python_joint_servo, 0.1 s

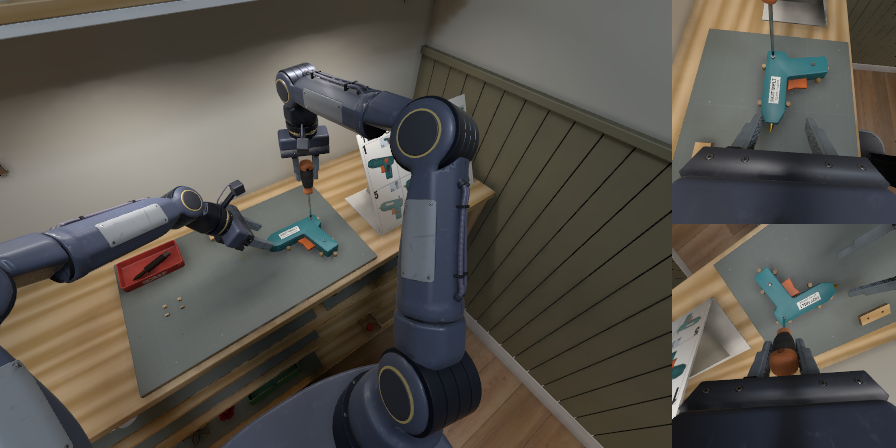R joints 8 38 19 63 -32 84 30, 575 -263 1011, 0 0 -100, 33 94 0, 33. L joints -8 55 23 80 -6 39 117, 533 -106 907, 4 -60 -80, -100 -6 0, 62. Torso joints 477. Base. Camera 41 -40 1487, 56 -33 -76, -50 -87 0
right.servo_j([0.148, 0.663, 0.327, 1.097, -0.551, 1.464, 0.530])
right.gripper.move(0.033)
left.servo_j([-0.133, 0.951, 0.401, 1.401, -0.098, 0.688, 2.047])
left.gripper.move(0.062)
torso.move(0.477)
base.move(0.000, 0.000, 0.000)

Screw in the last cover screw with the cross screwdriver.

right.servo_j([0.199, 0.677, 0.426, 1.092, -0.608, 1.488, 0.026])
right.gripper.move(0.000)
left.servo_j([-0.133, 0.951, 0.401, 1.401, -0.098, 0.689, 2.047])
